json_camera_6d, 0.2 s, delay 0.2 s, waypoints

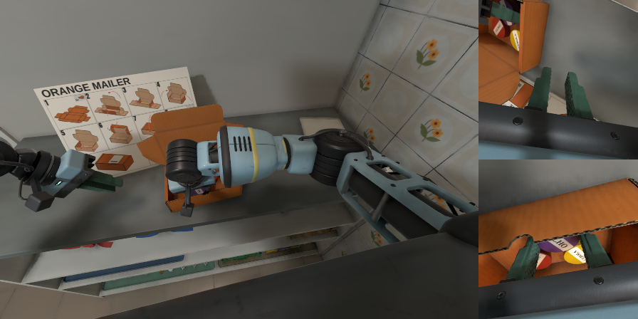R -128 92 554, -8 42 90, -96 21 -18, 50. L -324 67 464, 47 35 81, -81 53 24, 20. Base. Head -12 48. Camera 506, 0 -67 -75
{"right": {"position": [-0.128, 0.092, 0.554], "rotation": [0.262, 0.883, -0.390, -0.962, 0.206, -0.181], "gripper": 0.050}, "left": {"position": [-0.324, 0.067, 0.464], "rotation": [0.348, 0.768, -0.538, -0.811, 0.534, 0.238], "gripper": 0.020}, "base": [0.000, 0.000, 0.000], "head": [-0.207, 0.843]}

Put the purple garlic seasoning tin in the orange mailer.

{"right": {"position": [-0.128, 0.100, 0.564], "rotation": [0.270, 0.881, -0.388, -0.959, 0.211, -0.188], "gripper": 0.061}, "left": {"position": [-0.324, 0.067, 0.464], "rotation": [0.349, 0.770, -0.535, -0.814, 0.532, 0.235], "gripper": 0.020}, "base": [0.000, 0.000, 0.000], "head": [-0.206, 0.843]}
